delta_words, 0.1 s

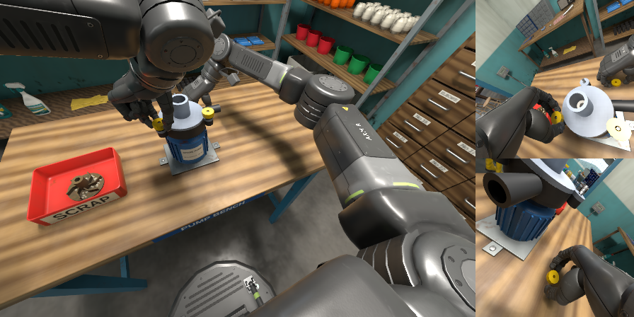R -106 406 473, 0 100 0, -90 0 -44, 34, tips 15 22 124, 24 71 126, 6 72 126, -10 40 66, -21 39 59. L -145 255 274, 0 100 0, 88 0 -48, 18, tips 18 -30 124, 24 -64 125, 5 -63 125, -10 -41 57, -22 -41 52. Base. Camera 1243, 6 80 60, 100 -8 0

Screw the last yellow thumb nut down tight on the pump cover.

R up 1 tipaway 0 close 11t500504500i500493499m500494500r500500500l500500500 L away 1 tipaway 0 close 13t500501500i500499500m500499500r500500500l500501501 B500500500
